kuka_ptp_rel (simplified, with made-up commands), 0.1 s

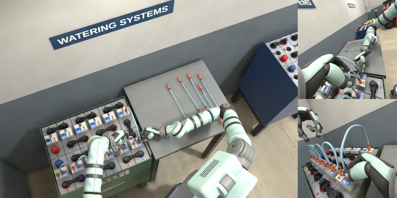R joints 43 53 -53 121 26 -39 130, 487 -34 925, 10 88 -46, 99 -11 0, 0, tips 14 39 103, 13 53 107, 6 37 53. L joints 90 51 -66 83 147 -75 1, 513 44 1045, -33 -18 -93, -33 94 -6, 14, tips 12 -21 104, 13 -58 106, 6 -37 63. Torso joints 229. Base. Camera 162 314 2394, 28 -34 -90, -75 -66 2

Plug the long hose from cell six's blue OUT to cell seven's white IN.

R: PTP_REL {A1 -0.01, A2 0.04, A3 0.06, A4 0.19, A5 0.08, A6 -0.18, A7 0.06}
L: PTP_REL {A1 -0.02, A2 0.05, A3 0.00, A4 0.12, A5 -0.05, A6 0.06, A7 0.03}
L: GRIP(14.1)
